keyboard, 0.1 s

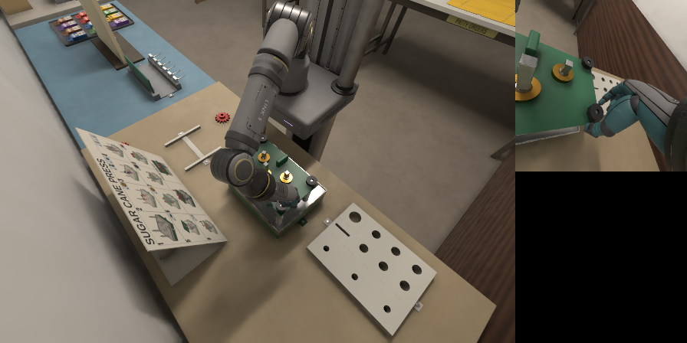R 58 544 257, 0 100 1, 100 0 -1, 28, tips 13 11 104, 12 67 105, 5 36 62. Base. Camera 718, 0 83 55, 100 1 0

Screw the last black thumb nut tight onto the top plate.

> x5 thumb 0 6 0 index 0 -5 0
